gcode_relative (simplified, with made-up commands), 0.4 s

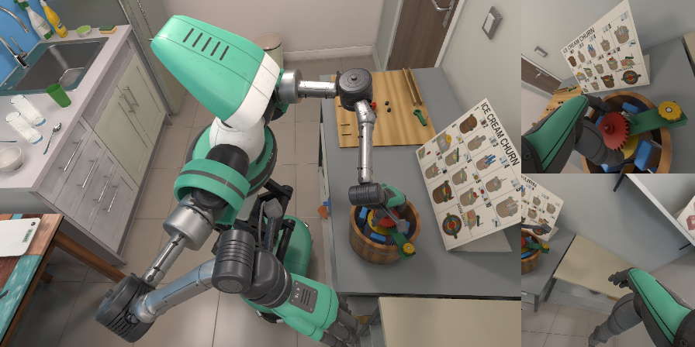R 348 -414 430, 0 0 -100, 100 -1 0, 96, tips 15 -12 123, 21 106 124, 4 106 125, -13 107 122, -28 104 102. L 483 -38 168, 0 1 -100, -63 -77 -1, 77, tips 15 -1 124, 24 -92 126, 6 -93 125, -10 -41 63, -22 -39 57. Base. Camera 368 -540 1004, -29 53 -80, 94 32 -13

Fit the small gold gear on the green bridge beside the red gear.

T2 G91 G1 X-8.4 Y25.0 Z32.8 A0.0 B0.0 C1.5 S58.2
T2 M100 (thumb) -0.1 -12.4 0.0
T2 M100 (index) 0.0 11.2 0.0
T2 M100 (middle) 0.1 12.4 0.0
T2 M100 (ring) 0.1 1.2 2.5
